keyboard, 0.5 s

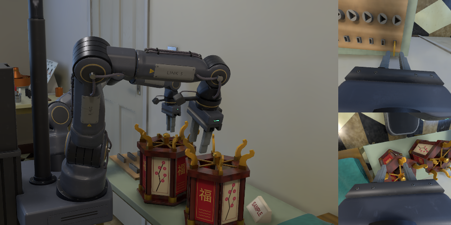R 90 349 1158, -14 96 26, -45 -29 84, 48. L 19 526 1973, 0 100 0, -47 0 88, 25. Base. Camera 642, 1 22 98, 100 -2 0

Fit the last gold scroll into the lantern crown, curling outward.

L> f10 w1
